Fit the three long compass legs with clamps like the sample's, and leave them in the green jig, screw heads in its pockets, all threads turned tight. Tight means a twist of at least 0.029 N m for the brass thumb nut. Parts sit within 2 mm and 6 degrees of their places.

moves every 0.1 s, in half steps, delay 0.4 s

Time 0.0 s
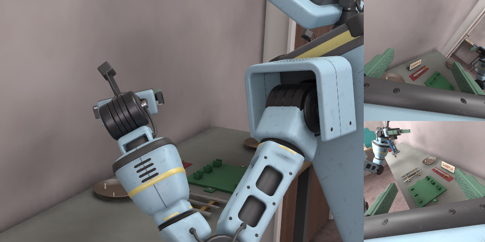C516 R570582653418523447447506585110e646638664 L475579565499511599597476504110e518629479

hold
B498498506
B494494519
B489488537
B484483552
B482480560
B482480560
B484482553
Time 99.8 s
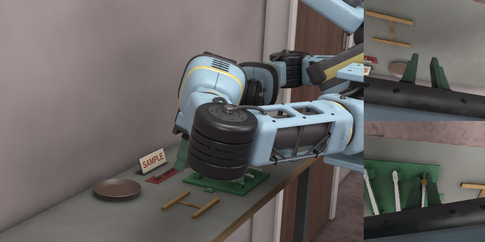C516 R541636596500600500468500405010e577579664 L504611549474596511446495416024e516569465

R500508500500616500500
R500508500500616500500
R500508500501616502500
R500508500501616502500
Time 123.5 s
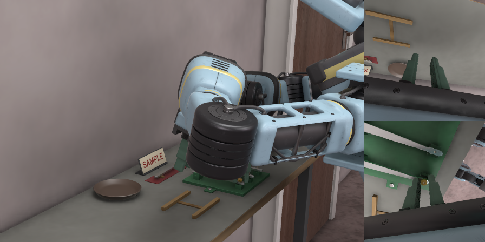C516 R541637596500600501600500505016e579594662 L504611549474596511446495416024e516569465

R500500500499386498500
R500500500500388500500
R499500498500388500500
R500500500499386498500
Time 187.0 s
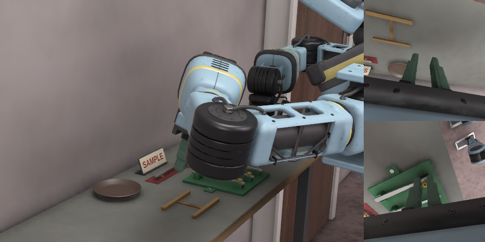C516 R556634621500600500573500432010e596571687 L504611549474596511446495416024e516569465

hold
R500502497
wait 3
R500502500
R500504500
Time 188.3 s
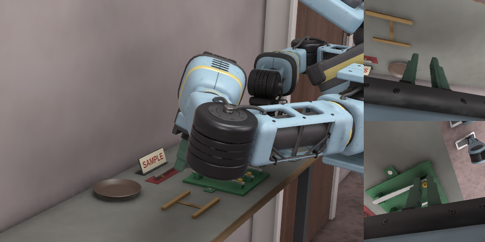C516 R556635621500600500573500431010e596572686 L504611549474596511446495416024e516569465

hold
R502504499500546500500
R504506495500594500500
R504506495500614500500e498506497
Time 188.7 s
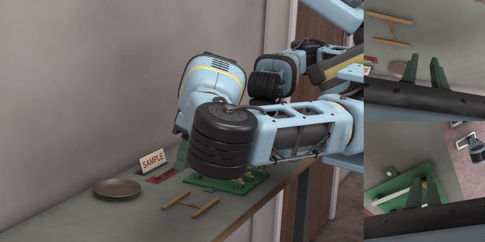C516 R556636621500600500573500431010e596573686 L504611549474596511446495416024e516569465

R502506493500616500500
R501506494500616500500
R500506493497618500500
R498506494497616500500e498510497
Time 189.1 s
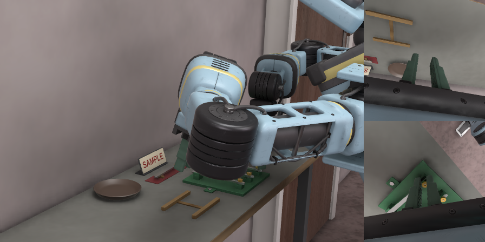C516 R557636620500600501536501407010e596573686 L504611549474596511446495416024e516569465

R498506494498616501500
R496506495500616500500
R496506495500616500500
R495506496498616501500e498512497
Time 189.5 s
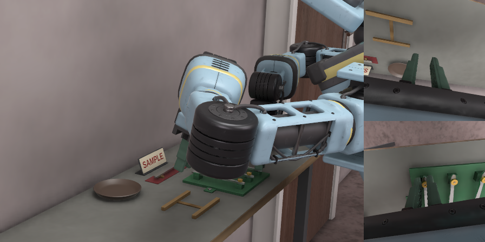C516 R557636619500600500453500412010e595575686 L504611549474596511446495416024e516568465

R496506498498616501500
R494506499497616500500
R494506499497618500500e500508500
R496506501498616501500
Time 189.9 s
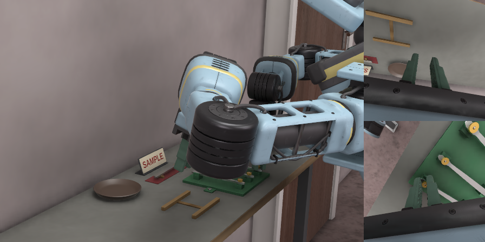C516 R556636618500600501402500478010e594577685 L504611549474596511446495416024e516568465

R495506504500616500500
R496508505500616500500
R498508504500614500500
R499506506501616502500
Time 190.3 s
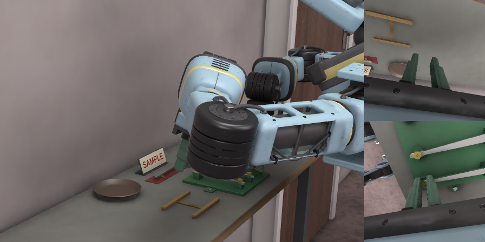C516 R555636619500600500420500560010e594578684 L504611549474596511446495416024e516568465

R499508506498616501500e507512502
R502508506498618501500e508508504
R502508506500618500500
R504508505500616500500
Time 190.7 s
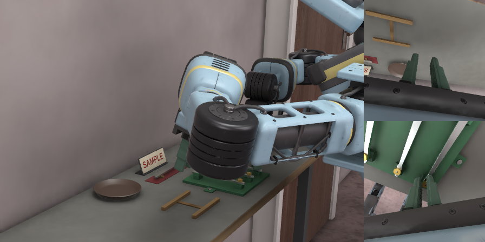C516 R554636619500600501492499600010e595580685 L504611549474596511446495416024e516568465

R505508504500616500500
R505506504500616500500
R507504502500610500500e503510500
R504504502502570499500
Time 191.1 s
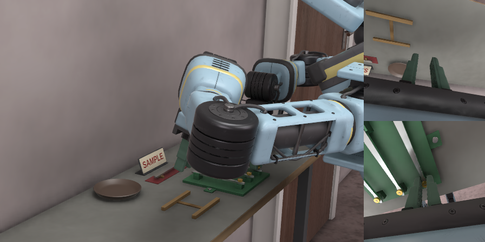C516 R554636621500600500571500571010e596582685 L504611549474596511446495416024e516568465

hold
hold
hold
R501504502500500500510
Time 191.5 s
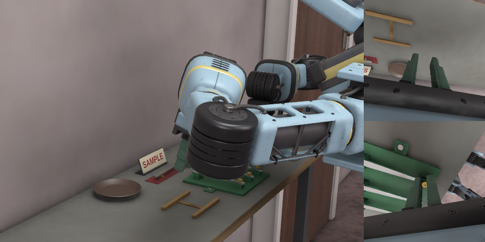C516 R555636621499600500600501499010e597585686 L504611549474596511446495416024e516568465

R501504502500500500506
hold
hold
R499498498500476500500
R498496497500430500500
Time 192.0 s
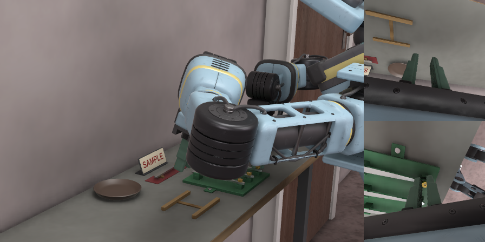C516 R555636621500600500600500495013e597585686 L504611549474596511446495416024e516568465

R496496495500396500500
R496498495500386500500
R498498497500384500500e495486496
R499500496500384500500
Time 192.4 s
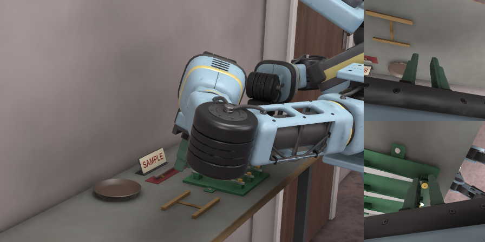C516 R555637621500600500600500502016e597585686 L504611549474596511446495416024e516568465

R499500496500384500500
R502500496500384500500e497486500
R502500499500386500500
R503500500500386500500
